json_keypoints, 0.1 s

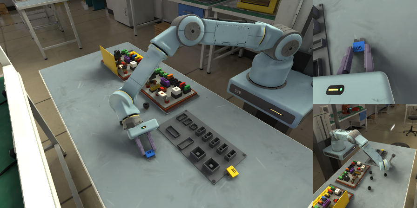R 716 -23 15, 14 85 -52, 99 -16 0, 28. Base. Camera 871 320 533, -41 -64 -65, -81 58 -6
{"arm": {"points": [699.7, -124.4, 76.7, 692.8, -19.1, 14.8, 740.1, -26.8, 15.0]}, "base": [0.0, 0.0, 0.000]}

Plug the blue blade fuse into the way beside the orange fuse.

{"arm": {"points": [699.7, -124.3, 90.5, 706.6, -21.3, 28.4, 726.3, -24.5, 28.5]}, "base": [0.0, 0.2, 0.000]}
